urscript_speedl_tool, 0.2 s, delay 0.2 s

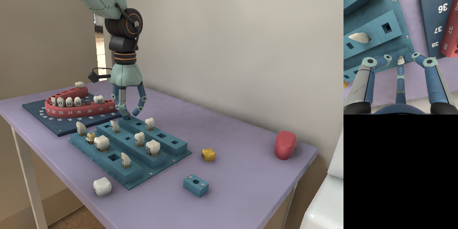R -122 286 664, 0 100 1, 10 -1 99, 26, tips 0 -21 147, 18 10 147, -19 11 147. Base. Camera 335, 1 40 92, 100 -4 0

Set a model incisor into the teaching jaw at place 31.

speedl(in_tool([0.000, 0.000, 0.000, 0.00, 0.00, 0.00]), a=5)
rq_move(223)
set_thumb([0.000, 0.000, 0.000])
set_index([0.000, 0.000, 0.000])
set_middle([0.000, 0.000, 0.000])
set_base([0.000, 0.000, 0.00])
